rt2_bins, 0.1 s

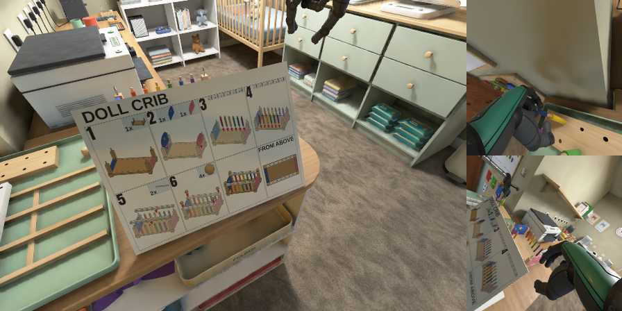R 656 -24 324, 8 29 -95, 26 92 30, 34, tips 15 22 124, 24 71 125, 6 71 125, -10 40 66, -21 39 60. L 384 833 127, 0 1 -100, -8 -100 -1, 17, tips 17 -25 106, 17 -69 107, 7 -44 74, -10 -40 66, -22 -39 59. Base. Head 11 34. Camera 170 18 456, 68 16 -71, 19 -98 -4

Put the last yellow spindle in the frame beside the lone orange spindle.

0 128 128 128 128 128 128 166 128 128 128 128 128 128 128 128 128 128 128 128 128 128 128 129 128 122 128 128 128 211 128 128 128 128 128 128 128 128 128 128 128 128 128 128 128 128 128 128 128 128
